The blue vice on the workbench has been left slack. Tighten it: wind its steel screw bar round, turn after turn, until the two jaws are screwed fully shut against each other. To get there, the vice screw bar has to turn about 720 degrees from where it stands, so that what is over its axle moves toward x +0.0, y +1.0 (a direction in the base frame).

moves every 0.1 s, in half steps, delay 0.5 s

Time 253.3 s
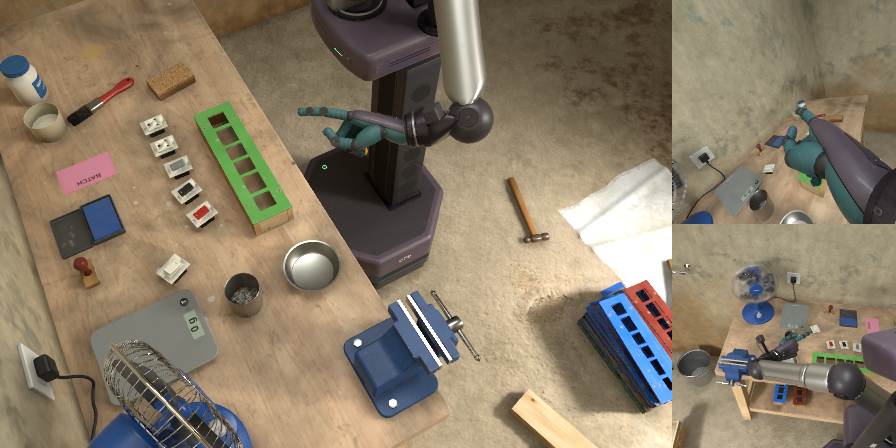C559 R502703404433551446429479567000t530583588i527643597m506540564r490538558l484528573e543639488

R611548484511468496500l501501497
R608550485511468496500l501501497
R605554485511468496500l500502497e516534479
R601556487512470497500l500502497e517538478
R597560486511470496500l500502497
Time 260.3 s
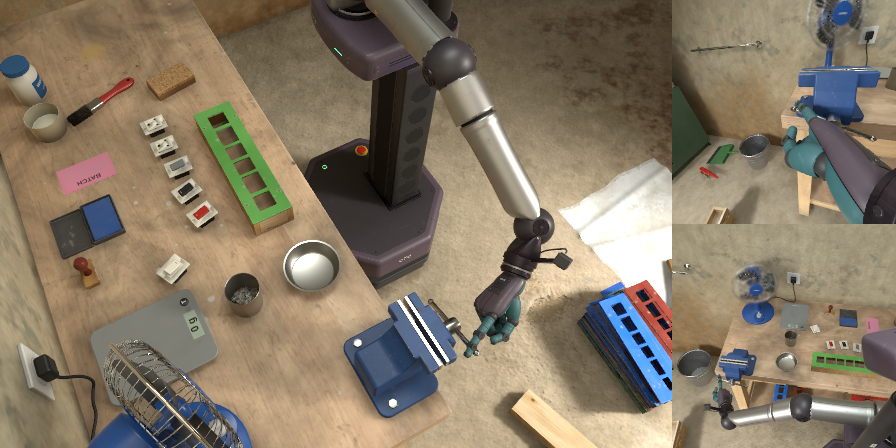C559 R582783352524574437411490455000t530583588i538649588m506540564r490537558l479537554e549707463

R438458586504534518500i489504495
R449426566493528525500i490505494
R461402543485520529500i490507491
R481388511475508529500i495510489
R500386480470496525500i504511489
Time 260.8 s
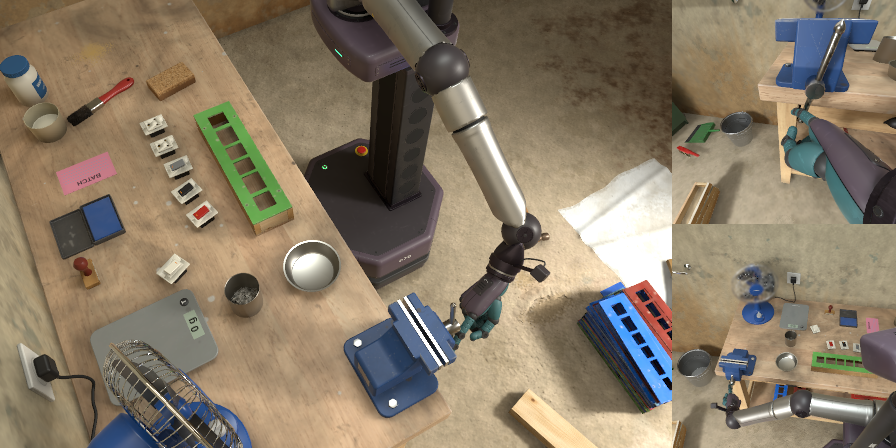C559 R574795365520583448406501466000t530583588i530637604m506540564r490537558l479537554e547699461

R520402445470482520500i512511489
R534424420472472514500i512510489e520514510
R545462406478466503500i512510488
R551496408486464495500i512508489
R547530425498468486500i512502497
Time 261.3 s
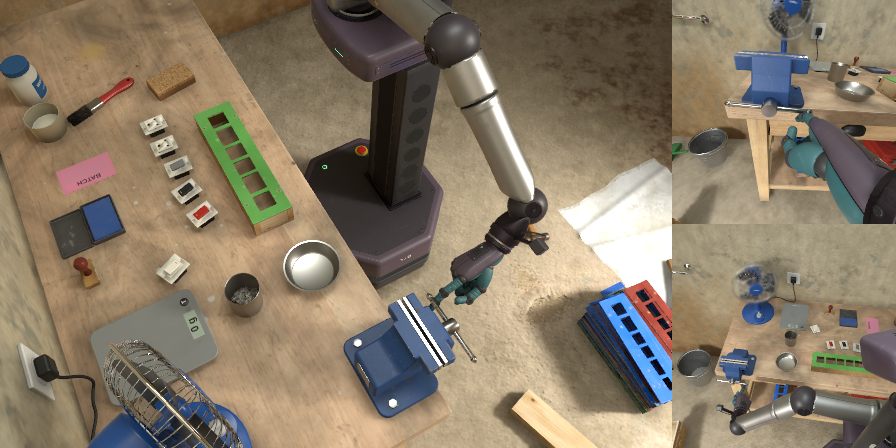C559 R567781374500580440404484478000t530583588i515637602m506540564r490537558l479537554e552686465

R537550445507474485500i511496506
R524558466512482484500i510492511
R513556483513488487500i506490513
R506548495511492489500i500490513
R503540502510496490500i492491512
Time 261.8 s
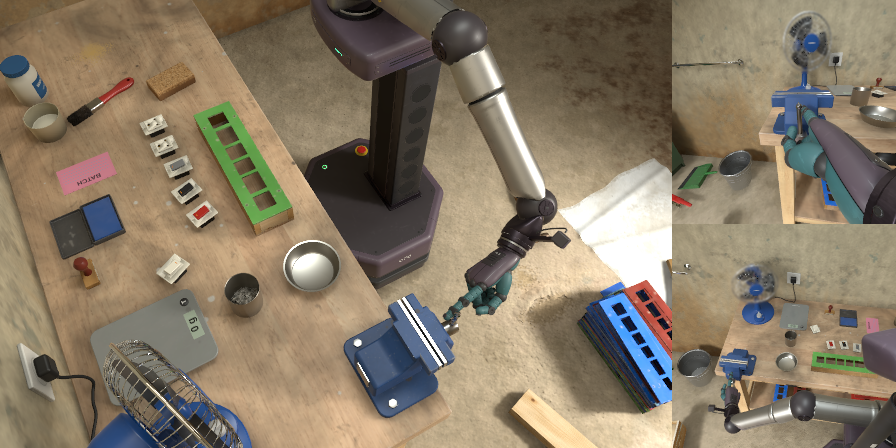C559 R575771358509570429409477465000t530583588i525652585m506540564r490537558l479537554e553694465

R501530506509498492500i488491510
R499524507i488493507
R498524509506500495500i488496505
Ri488493507
Ri488490511
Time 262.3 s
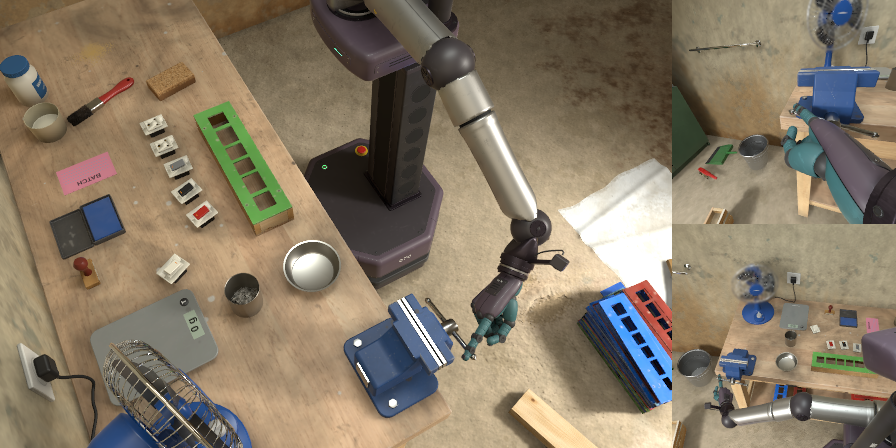C559 R580781352523573436412488455000t530583588i535644595m506540564r490537558l479537554e549704463

Ri488490511
hold
Ri488492510
R503504512502502494500t494464530i488438532m500506537r499503535l502498526
R513482520497502498500t489420538i486431534m499550561r497544563l498515549
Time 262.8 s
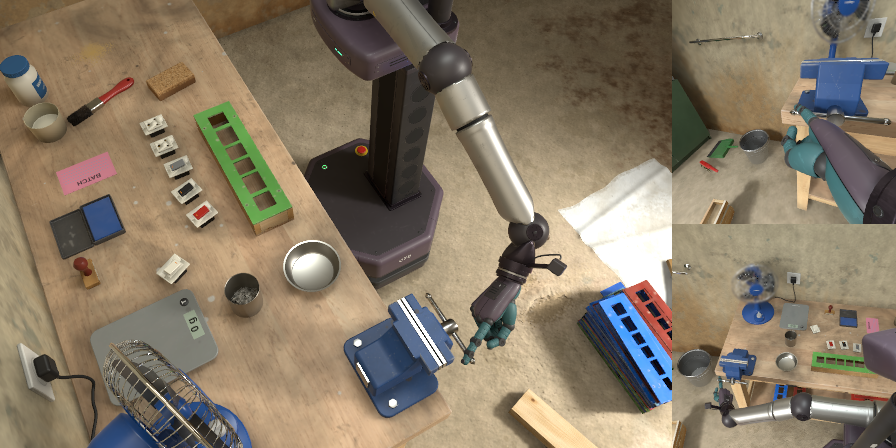C559 R580783352524574437412489453000t530583588i533646593m506540564r490537558l479537554e549705463

R535474537496500499500t487416529i486440531m497562554r497570556l493557548
R570478559t490437507i488449523m497556523r498564525l492568521
R600476583500498497500t494470497i489454520m501525502r500528502l497546499
R609474594i490458517m501510499r500510499l499519493e556458538
R581452578i500505499m501505499
R563446569i503516496l500504498
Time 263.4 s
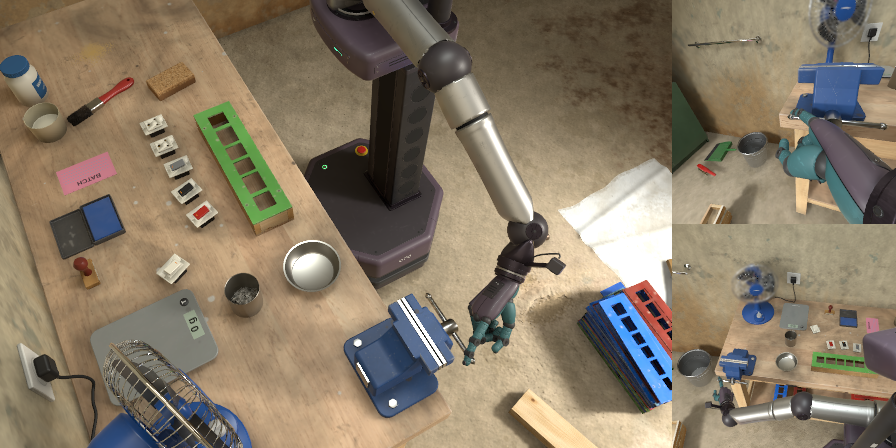C559 R578780352521573435412486455049t523533624i530632608m503563617r489556612l477541595e549701463

R542456550i503516496r500501499
R524472528
Ri501506498
R502494504
R502496504
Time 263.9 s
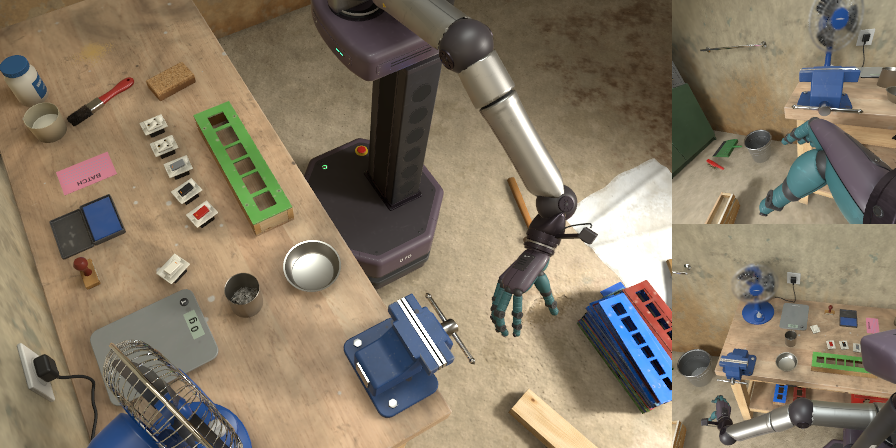C559 R597774367523572435412487454096t515488623i518593628m504606625r487607622l472603603e560691470

hold
hold
hold
hold
hold
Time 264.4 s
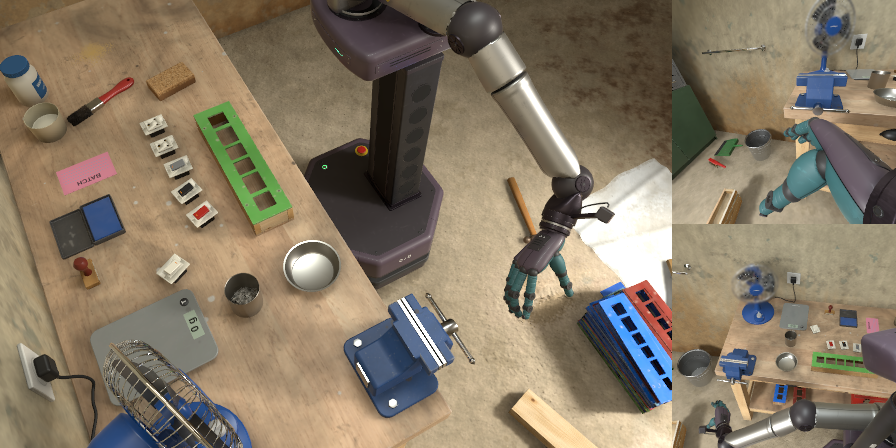C559 R601770371523573435412487455096t515488623i521603625m504606625r487607621l472604602e561688471

hold
hold
hold
hold
hold
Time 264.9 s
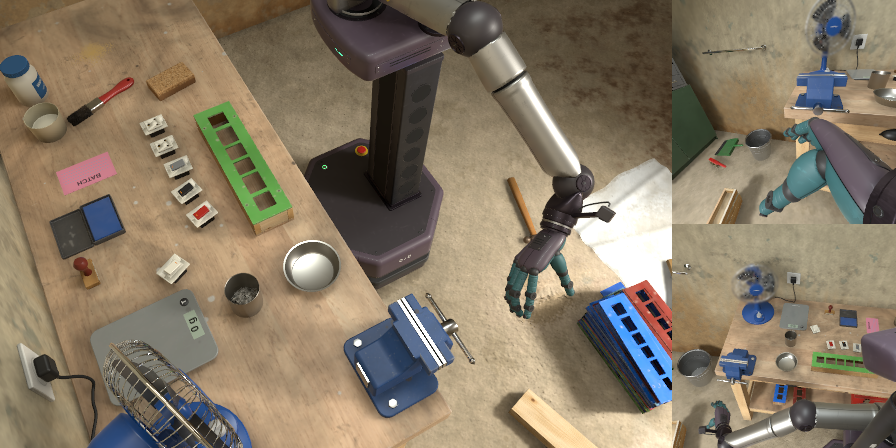C559 R601769371523573435412487455096t515488623i521603625m504606625r487607621l472604602e561688471

hold
hold
hold
hold
hold
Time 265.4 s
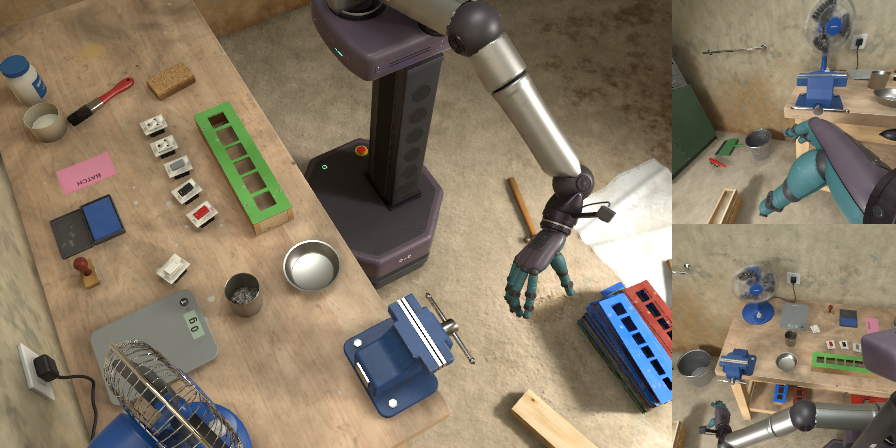C559 R601769371523573435412487455096t515488623i521603625m504606625r487607621l472604602e561688471

done
